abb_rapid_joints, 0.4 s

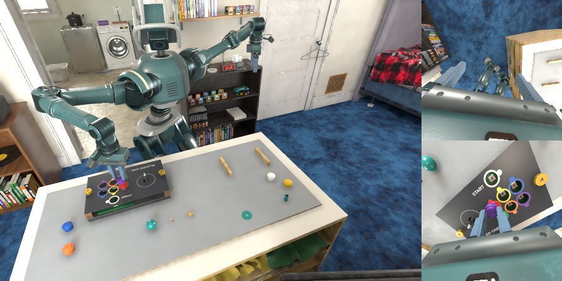R joints 71 120 -75 123 -83 83 66, 221 -506 984, 1 1 -100, -88 -47 -1, 23. L joints 128 69 -97 106 112 -114 71, 370 347 1171, 0 0 -100, 50 -86 0, 110. Torso joints 397. Base. Camera 841 -830 1573, -44 68 -58, 85 53 -2
T_ROB_R: MoveAbsJ [71.0,120.1,-74.9,123.0,-82.5,83.3,65.6], vmax, fine, tool0;
T_ROB_R: g_MoveTo 23.1;
T_ROB_L: MoveAbsJ [128.5,69.0,-96.8,106.0,112.5,-113.6,71.1], vmax, fine, tool0;
T_ROB_L: g_MoveTo 110.0;
Set_torso [397.2];
Set_base [0.0,0.0,0.0];

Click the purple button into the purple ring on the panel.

T_ROB_R: MoveAbsJ [73.2,133.7,-83.2,123.1,-82.9,79.2,51.3], vmax, fine, tool0;
T_ROB_R: g_MoveTo 0.0;
T_ROB_L: MoveAbsJ [128.4,69.1,-96.8,106.0,112.4,-113.5,71.1], vmax, fine, tool0;
Set_torso [398.0];
